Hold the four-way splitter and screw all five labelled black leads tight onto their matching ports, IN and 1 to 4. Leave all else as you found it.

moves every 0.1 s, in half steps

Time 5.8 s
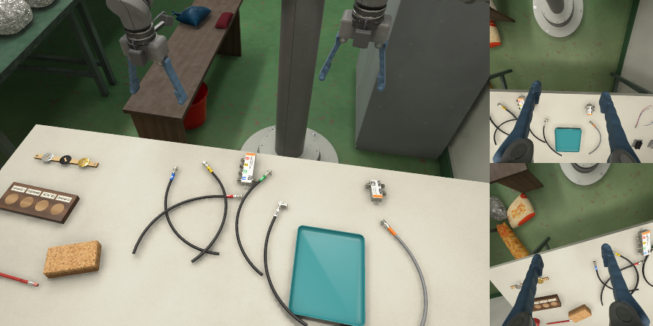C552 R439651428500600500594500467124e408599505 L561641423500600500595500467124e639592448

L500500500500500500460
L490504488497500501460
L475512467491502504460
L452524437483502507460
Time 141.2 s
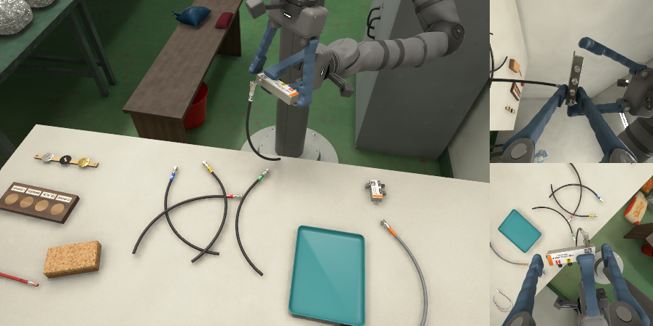C552 R513616390481597485435499576124e473574461 L508615394426475438519403516016e633641468

R500500500500500500460
hold
R500500500500500500460
R500500500500500500460
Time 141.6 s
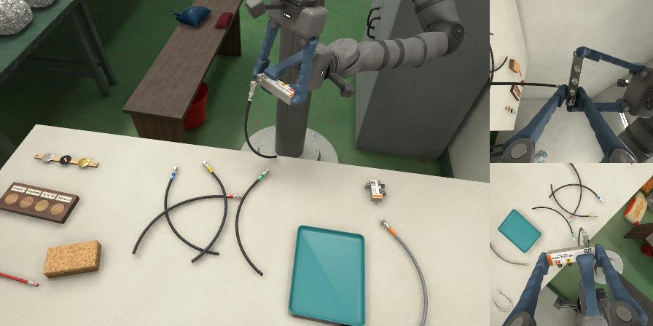C552 R513616390481597485435499576097e473574461 L508615394426475437519403516016e633641468

R502500501500500500490
R502500501500500500490
R502500501500500500490
hold
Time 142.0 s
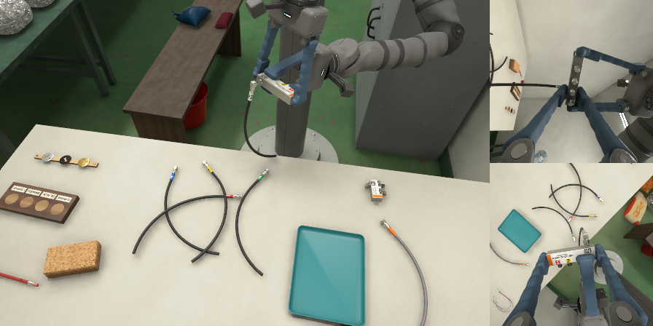C552 R513616390481597485435499576097e473574461 L508615394426475437519403516016e633641468

hold
hold
hold
L500500500500500500533
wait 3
R498500499 L500500500
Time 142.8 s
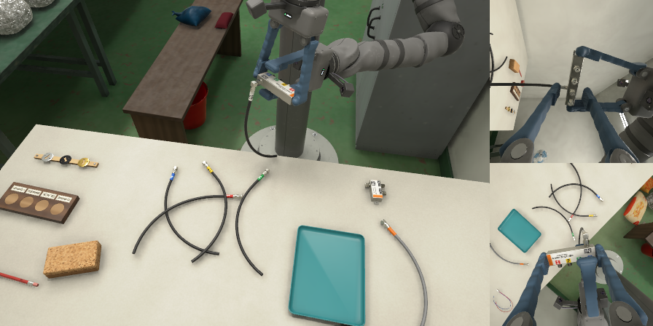C552 R514616390481597485435499576097e473574461 L508615394426475437520403516049e633641468

hold
R488496492
R473490479
R456484464498508499500
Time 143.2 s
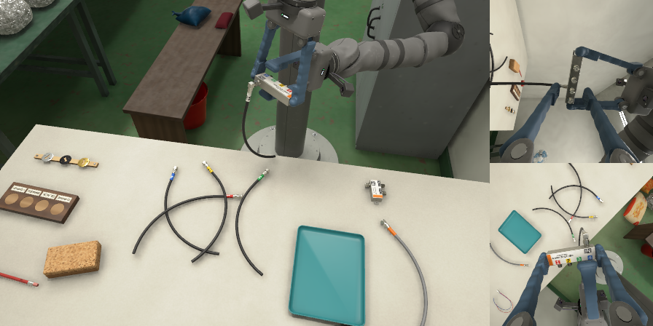C552 R511616389481597485435499576097e473574461 L508615395426475437520403516049e633641468

R441480449496524495500
R439478448490548493500
R447480455485572490500
R458482465481590488500
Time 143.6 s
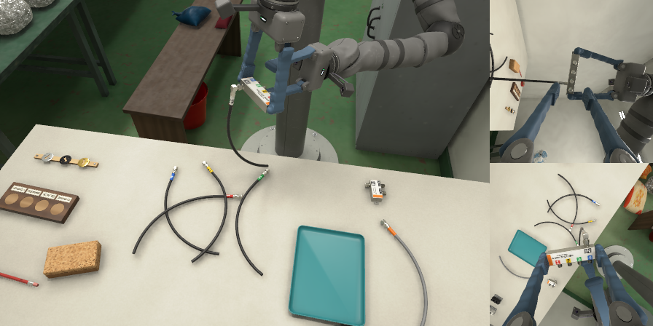C552 R503613381482597486456505589097e475572461 L508615394426475437519403516049e633641468

R467486472478600486500
R472490476478604486500
R473490479479606485500
R474490484479606485500
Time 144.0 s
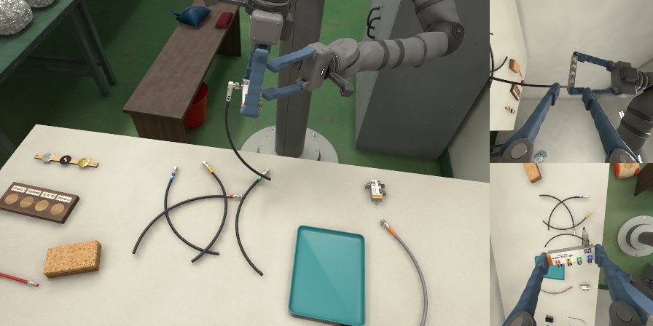C552 R498611378481597485509517598097e477569461 L508615395426475437519403516049e633641468

R475492492479606485500
R476494499477606484500
R476494508477606484500
R477496513478606482500
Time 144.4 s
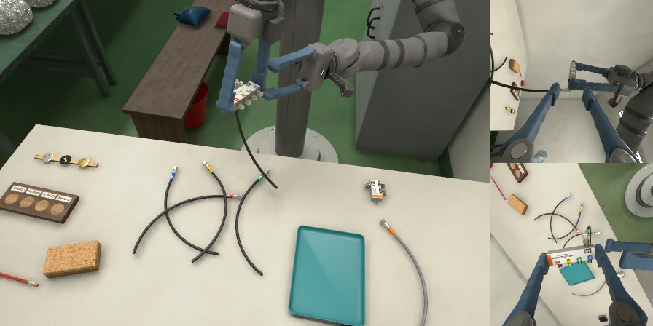C552 R495610378480597484560525576097e475567462 L508615395426475437519403516049e633641468

R481498519480606483500
R488500523480606483500
R495502527480606483500
R502504526480606483500
